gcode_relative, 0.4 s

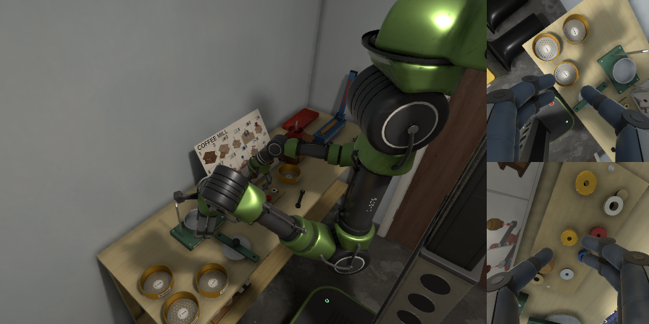R 556 -52 879, 1 0 -100, -86 -50 0, 34, tips 0 -26 145, 12 24 147, -12 25 147. L 401 397 1156, 26 15 -95, 75 -65 10, 30, tips 0 24 146, 12 -23 147, -12 -23 147. Base. Camera -14 707 1765, 51 -59 -62, -76 -65 -1

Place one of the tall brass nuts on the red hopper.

T1 G91 G1 X0.6 Y-1.6 Z-11.2 A0.2 B0.4 C0.0 S34.0
T2 G91 G1 X0.0 Y0.0 Z0.0 A0.0 B0.0 C0.0 S30.2
